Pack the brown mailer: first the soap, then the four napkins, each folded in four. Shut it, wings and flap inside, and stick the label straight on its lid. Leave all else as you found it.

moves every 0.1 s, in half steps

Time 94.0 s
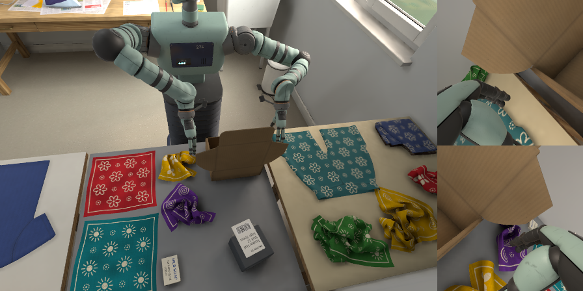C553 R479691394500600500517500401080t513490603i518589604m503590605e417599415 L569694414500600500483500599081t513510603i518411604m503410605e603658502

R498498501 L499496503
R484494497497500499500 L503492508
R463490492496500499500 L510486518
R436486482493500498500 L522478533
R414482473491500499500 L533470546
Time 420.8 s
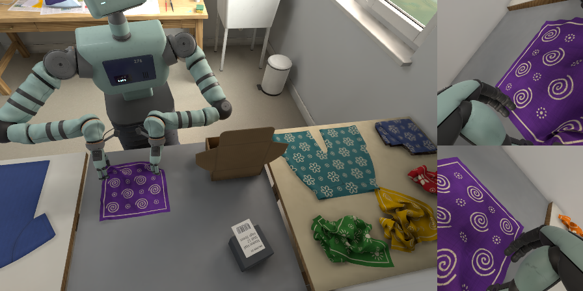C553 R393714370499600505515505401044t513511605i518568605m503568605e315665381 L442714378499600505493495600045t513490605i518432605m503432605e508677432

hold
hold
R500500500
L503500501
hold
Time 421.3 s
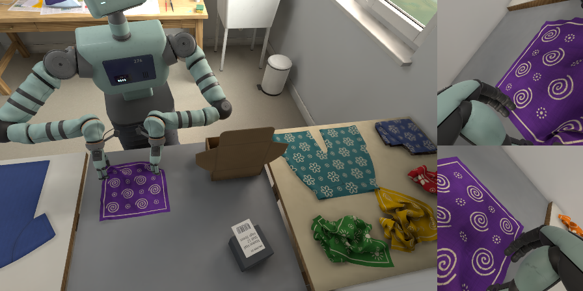C553 R392714370499600505515505401044t513511605i518568605m503568605e315665381 L442714378499600505494495600045t513490605i518432605m503432605e508677432

hold
L499496503
hold
R501500496t500499500i500501500m500501500 L501500496500498500500t500501500i500499500m500499500
R503506484498498501500 L502506487497494499500
R505512473496496499500 L502512476496488499500
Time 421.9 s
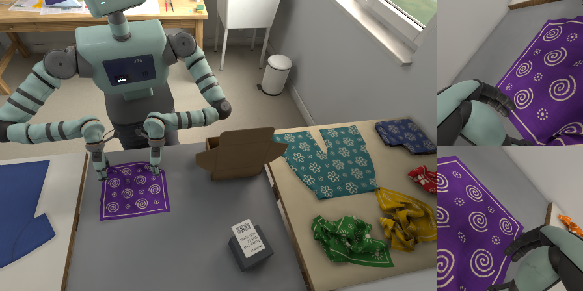C553 R393715368499600505515505401045t513511605i518568605m503569605e315666381 L442715376500600505492495600046t513490605i518432605m503431605e507677431

R508516461496496499500 L501518466496484499500
R508520461494494500500 L501520466496482499500
R506522468493494498500 L502522474493480498500
R503522480495496498500 L502522482494484500500
R502522489 L502522489
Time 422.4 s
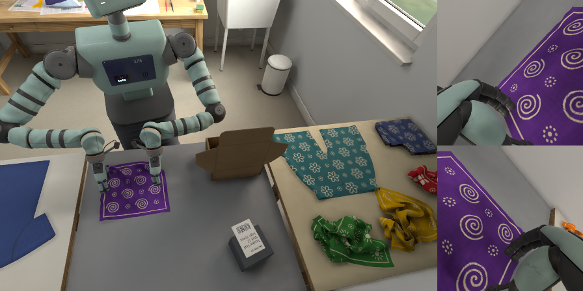C553 R394722359500600500520500402046t513510605i518569605m503569605e315667382 L443722368500600501476499597047t513491605i518431605m503431605e501681430

R502522495 L502522495
R503522497 L501522497
R502520499 L502520499
R500514500 L500514500
R501506502 L501508502
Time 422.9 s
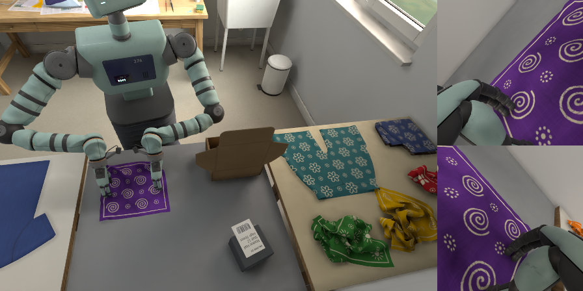C553 R394728357500600500520500402046t513510605i518569605m503569605e316670383 L443727366500600500475500597047t513491605i518431605m503431605e500683431

R501502502
Rt500499500
Ri499501500
hold
Rt500505500i500495500m500495500 Lt500494500i500506500m500505500
Rt500511500i500489500m500489500 Lt500489500i500511500m500511500
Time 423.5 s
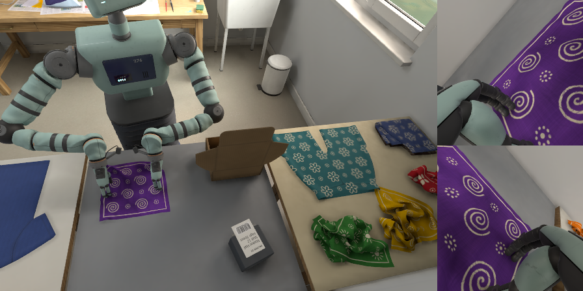C553 R395728357500600500520500402046t513510605i517568605m503568605e316670383 L443728366500600500475500597046t513490605i518432605m503432605e500683431

Rt500512500i500488500m500488500 Lt500488500i500512500m500512500
Rt500511500i500487500m500488500 L501502502t500488500i500513500m500512500
Rt500512500i500494500m500495500 Lt500489500i500506500m500505500
Rt500505500i500494500m500495500 Lt500496500i500506500m500505500
Rt500506499m500497500 Lt500495500m500503500
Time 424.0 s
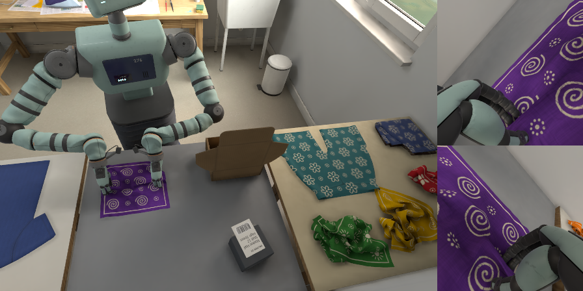C553 R395728358500600500520500402021t512521605i518555606m503555605e316670383 L443728367499600500475500597020t512477605i518445606m503445605e500683431

Rt501504499i500497499m500499500 Lt501497499i500504499m500501500
Rt501509498i500495498m500498499 Lt501492498i499506498m500502499
Rt501511497i500493498m500497499 Lt501488497i499508498m500504499
hold
Lt501494498
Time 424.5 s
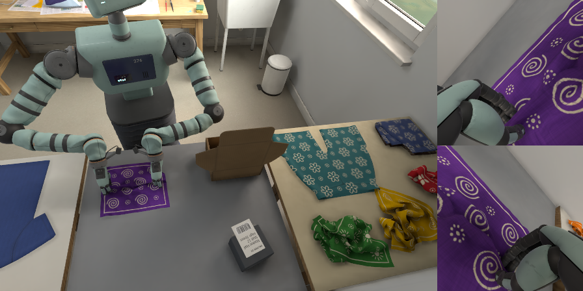C553 R395728357500600500520500402004t513532603i518547604m504550604e316671383 L443728366499600500475500597003t513468603i517454604m503450604e500683431

Rm500499500
Ri500498500 Lt500501500
Lt500502501i500499501
Rt500501500i500499500 Lt500503501i500498501m500499501
Rt500500501 Lt500503501
Rt500499501i500500501
Rt500499501i500501501m500500501
Li501498501
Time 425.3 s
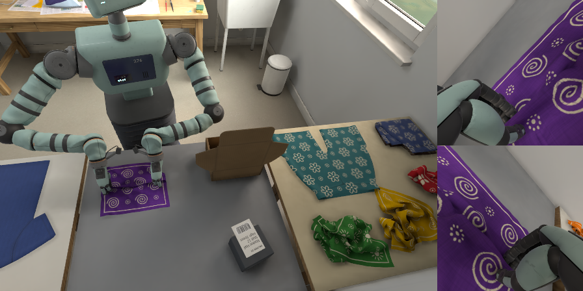C553 R395728357500600499520499402003t513531603i518546605m504549605e316670383 L443728366500600500475500597004t513470603i517454604m503451604e500683431

Rt500499500 Lt500502501
Lt500500501i500499500
R501498502t500498500i500502500 L501498502t500499500
R501496502t500498501i500504501 L501496502m500501500
Rt500498501i500504501m500501501
Lt500501500
Ri500503500m500501500 Li500500501m500499501
Lt500502501
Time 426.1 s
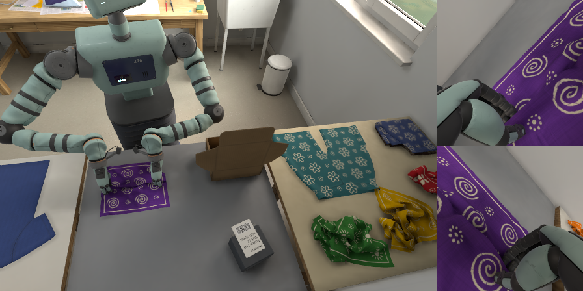C553 R395728357500600500520500402008t513529604i518550605m504550605e316670383 L443728366500600500475500597005t513470604i517453605m503451605e500683431

Ri500502500 Li501497501m500498501
Ri500500501 Li501496500
Lt500501500
Ri500499500 L499496504i500498500
hold
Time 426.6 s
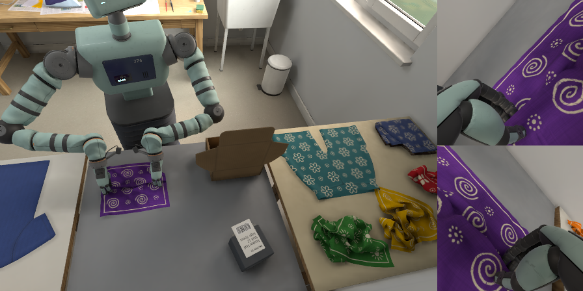C553 R395728357500600500520500402009t513529604i518550606m504550605e316670383 L443728367500600500475500597009t513471604i518450605m503450606e500683431

L501498502
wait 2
Rt500501500i500499500m500499500 Lt500499500i500501500m500502500
Rt500505500i500495500m500495500 Lt500496500i500505500m500505500
Lm500506500
Ri500495500m500495500 Lt500496500i500505500m500506500
Rt500505500i500494500m500495500 Lt500496500i500505500m500506500
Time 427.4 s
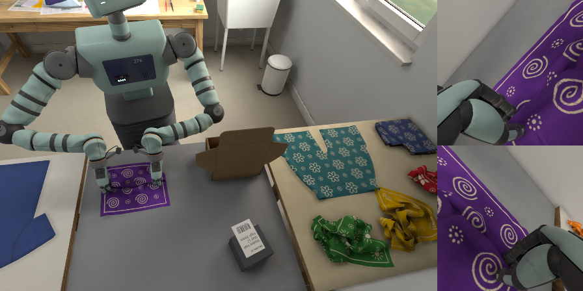C553 R395728357500600500520500402001t513532605i518545606m503545605e316670383 L443728367500600500475500597000t513468604i518455605m503456606e500683431

Rt500505500i500494499m500495500 Li500505500m500506500
Rt500506500i500494499m500495500 Lt500496500i500506499m500505500
Rt500506499i500494498m500495499 Lt500494500i500506498
Rt500507498i499495498m500498499 Lt500494500i500504499m500502499
Rt501513496i499492497m500496498 Lt500492497i499506498m500504498
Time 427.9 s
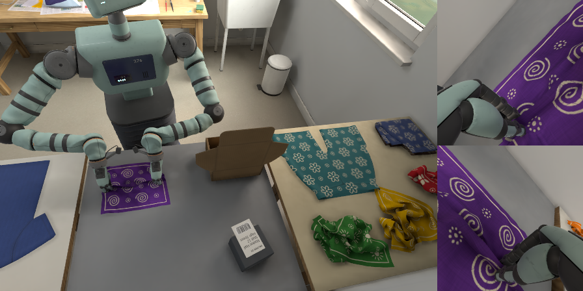C553 R395728357500600500520500402000t513532606i518542606m503541606e316670383 L443727367500600500475500597000t513468606i519458606m503460606e500683431

Rt501516495i499491497m501496498 Lt501487495i498509496m501505497
Lt501486495i498510496m501506497
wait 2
L501498502
R501492502 L501492502
R501480502m500495497 L500478500e502488493
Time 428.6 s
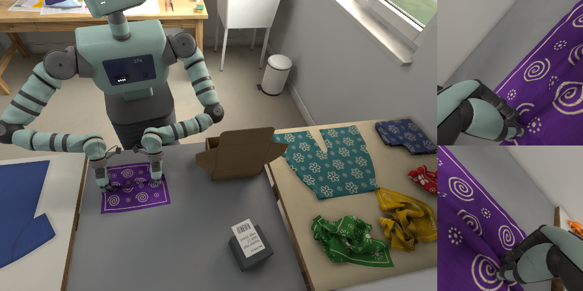C553 R394727357500600500520500402000t513533606i519542606m504542606e316670383 L443727367499600500475500597000t512468606i518458605m504460606e500683431

R501470502 L500468500e503484490
R501466502 L501466502
R500466500 L501466502
R502466499 L502468499
R503474501e502482489 L502474499
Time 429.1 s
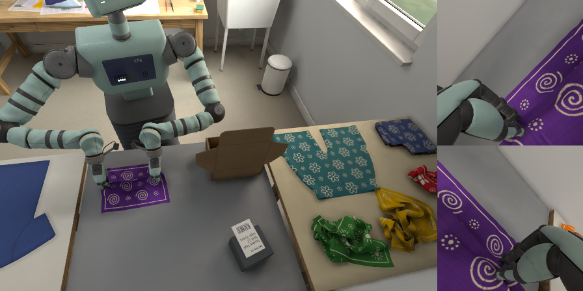C553 R395719357500600500520500402000t513534606i519542606m504542606e315666381 L443719366499600500475500597000t512468606i518458605m504461606e501679429

R501486502e502488493 L501486502
hold
hold
hold
hold
R501482502 L501484502
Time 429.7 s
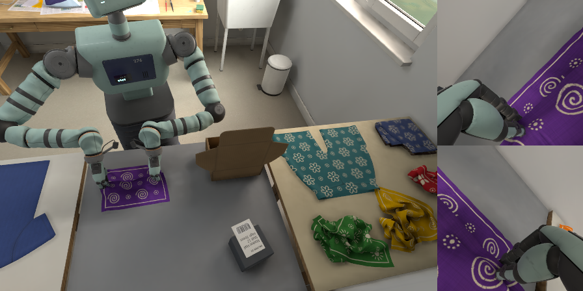C553 R394718357500600500520500402000t513534606i519542606m504542606e315665380 L443717366500600500475500597000t512468606i518458605m504461606e501679428

R500466500 L500468500
R497452499500502500500 L499452498500502500500
R495444498 L497442497500504500500
R496444495 L498442494500504500500
R497446491500502500500 L497446491500504500500
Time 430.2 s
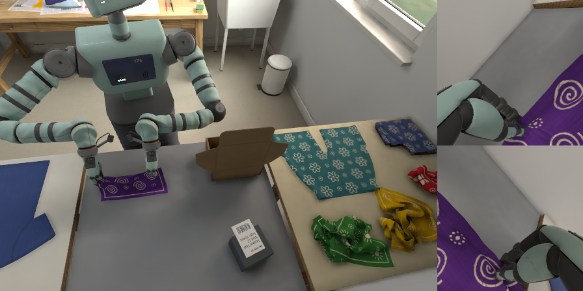C553 R394706356500600500519500402000t513534606i519542606m504542606e314658378 L442706365499600500477500597000t512468606i518458605m504461606e501674425

R495448480m500495498 L497450480500504500500
R494452470501502502500 L498452469500504500500
R496458459 L497456456500504500500
R499464454498502501500 L497464450
R502474451 L502476451498502501500
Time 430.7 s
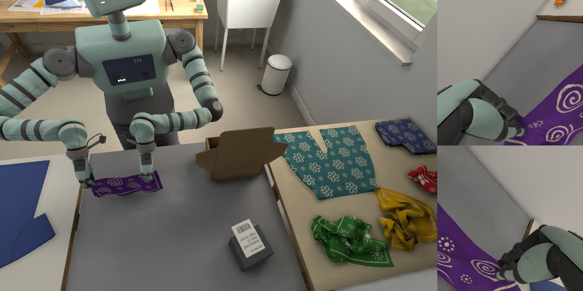C553 R392694345499600500517500401000t513533606i519542606m504541606e314650376 L442694353500600501481499598000t512468606i518458605m504461606e498667418

R504484452 L506484451
R509490452 L509490452
R509492452 L509492452
R508494451 L510494450
R509494448 L509494448
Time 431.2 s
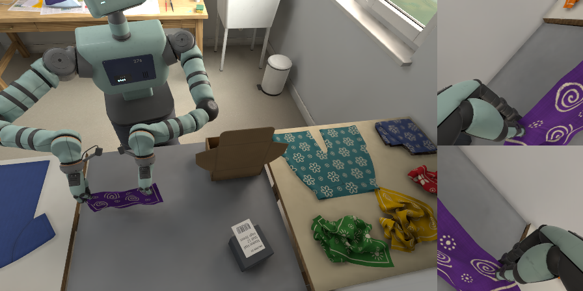C553 R394692330499600500517500401000t513533606i519542606m504541606e318650374 L444692339499600501481499598000t512468606i518458605m504461606e493662414

R509494446 L509494446
R508494444 L508494444
R510494444 L510496444
R510494444 L511496445
R509496454 L508496455
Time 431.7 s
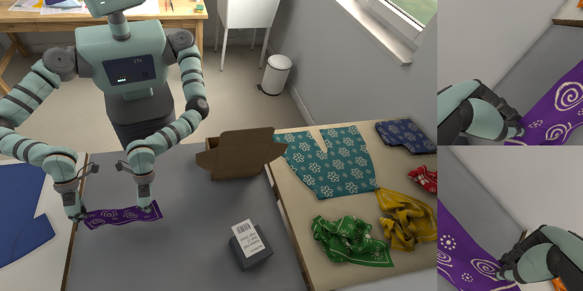C553 R397692314499600500517500401000t513533606i519542606m504541606e325651371 L446692323499600501481499598000t512468606i518458605m504461606e484656409

R506496468 L506496468
R503496484 L504496486
hold
L501496504
hold
